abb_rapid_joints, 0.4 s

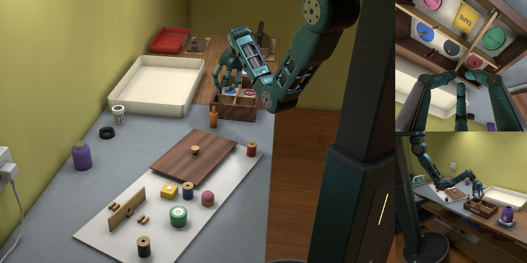R joints 8 21 101 -16 -80 -140, 570 -75 902, 21 14 -97, -69 72 -4, 20, tips 0 -19 152, 16 9 152, -16 9 152. Torso joints 685. Base. Camera -584 822 1616, 70 -47 -53, -56 -83 -1
MoveAbsJ [8.1,21.2,100.6,-15.9,-80.0,-140.0], vmax, fine, tool0;
g_MoveTo 20.5;
Set_thumb [0.0,-18.8,152.5];
Set_index [15.9,9.2,152.5];
Set_middle [-16.0,9.2,152.0];
Set_torso [685.0];
Set_base [0.0,0.0,0.0];

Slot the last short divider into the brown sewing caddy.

MoveAbsJ [-2.7,22.4,100.5,-17.8,-82.3,-140.1], vmax, fine, tool0;
g_MoveTo 27.2;
Set_thumb [0.0,-21.6,152.5];
Set_index [19.3,11.3,152.6];
Set_middle [-18.8,10.9,152.1];
